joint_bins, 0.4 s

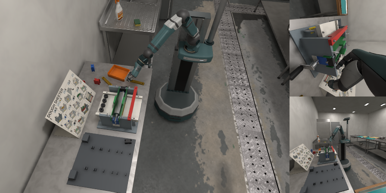R joints 44 29 99 -2 -57, 524 -484 206, -3 -68 -73, 100 -4 -1, 24, tips 15 20 124, 15 74 126, 7 43 74. Torso joints 645. Base. Camera 1494 -238 1305, -59 -7 -80, -14 99 2

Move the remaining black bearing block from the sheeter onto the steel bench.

120 156 69 160 128 65 128 128 128 128 128 128 128 128 128 128 128 128 128
